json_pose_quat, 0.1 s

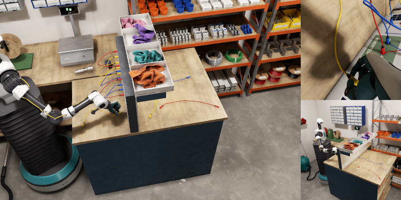R 548 -530 74, 39 -56 -73, 50 79 -34, 0, tips 18 36 105, 19 57 108, 7 46 62, -10 44 56, -22 42 51. Base. Camera -43 -1785 1691, 39 56 -73, 80 -60 -3
{"arm": {"position": [0.548, -0.530, 0.074], "rotation": [0.268, 0.204, 0.908, -0.249], "gripper": 0.000, "thumb": [0.018, 0.036, 0.105], "index": [0.019, 0.057, 0.108], "middle": [0.007, 0.046, 0.062], "ring": [-0.010, 0.044, 0.056], "little": [-0.022, 0.042, 0.051]}, "base": [0.000, 0.000, 0.000]}

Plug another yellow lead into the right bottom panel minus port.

{"arm": {"position": [0.560, -0.543, 0.058], "rotation": [0.258, 0.178, 0.929, -0.198], "gripper": 0.001, "thumb": [0.021, 0.059, 0.090], "index": [0.025, 0.034, 0.089], "little": [-0.021, 0.042, 0.051]}}
